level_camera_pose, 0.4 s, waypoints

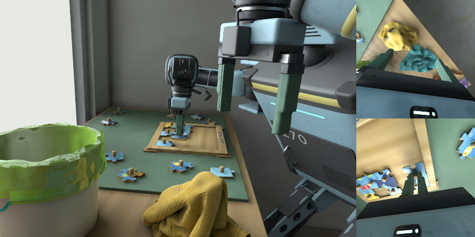R 18 277 858, -1 100 1, -18 1 -98, 11. L 104 87 364, 0 100 0, 43 0 -90, 110. Base. Camera 348, 1 26 96, 100 -4 0
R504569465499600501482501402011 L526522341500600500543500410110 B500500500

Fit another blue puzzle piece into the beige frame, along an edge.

R505572464499600501481500402000
